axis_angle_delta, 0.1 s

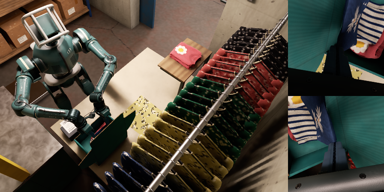R 643 -143 245, 42 16 -89, 89 10 44, 2. L 629 -23 243, 44 -4 -90, -90 -11 -43, 4. Base. Camera 1206 -268 1501, -39 38 -84, 67 74 3

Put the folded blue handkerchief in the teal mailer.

right position: 1.5 0.2 -1.9; rotation: 0.33 -0.93 -0.17 1.1; gripper: 0.6
left position: 1.4 0.1 -1.9; rotation: -0.05 -1.00 0.00 1.1; gripper: 0.6
base: 0.0 0.0 0.0
